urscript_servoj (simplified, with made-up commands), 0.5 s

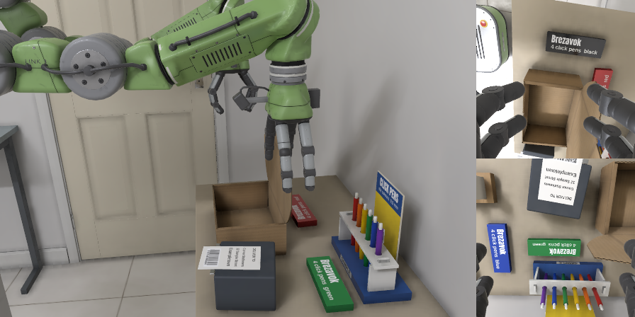R joints 7 34 41 34 126 140 30, 648 -273 256, 0 0 -100, 2 100 0, 126, tips 18 -74 147, 18 74 147, -18 74 147, -18 -74 147. L joints -1 24 43 51 121 159 -61, 612 152 264, 0 -16 -99, 100 6 0, 59, tips 18 37 147, 18 -37 146, -18 -37 146, -18 37 146. Torso joints 806. Base. Camera 472 -940 535, 12 93 -35, 99 -15 -4
right: servoj([0.1299, 0.6009, 0.7122, 0.5901, 2.1992, 2.4385, 0.5188])
right: rq_move(0)
right: set_thumb([0.018, -0.074, 0.147])
right: set_index([0.018, 0.074, 0.147])
right: set_middle([-0.018, 0.074, 0.147])
right: set_ring([-0.018, -0.074, 0.147])
left: servoj([-0.0118, 0.4224, 0.7448, 0.8861, 2.1049, 2.7712, -1.0646])
left: rq_move(136)
left: set_thumb([0.018, 0.037, 0.147])
left: set_index([0.018, -0.037, 0.146])
left: set_middle([-0.018, -0.037, 0.146])
left: set_ring([-0.018, 0.037, 0.146])
set_torso([0.806])
set_base([0.000, 0.000, 0.0000])

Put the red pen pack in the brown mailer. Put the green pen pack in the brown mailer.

right: servoj([0.1299, 0.5670, 0.7534, 0.5997, 2.1815, 2.4627, 0.5012])
left: servoj([-0.0104, 0.3899, 0.7862, 0.8884, 2.0879, 2.7915, -1.0828])
left: rq_move(135)
left: set_index([0.018, -0.038, 0.146])
left: set_middle([-0.018, -0.038, 0.146])
left: set_ring([-0.018, 0.038, 0.147])
set_base([0.072, -0.014, -0.0486])
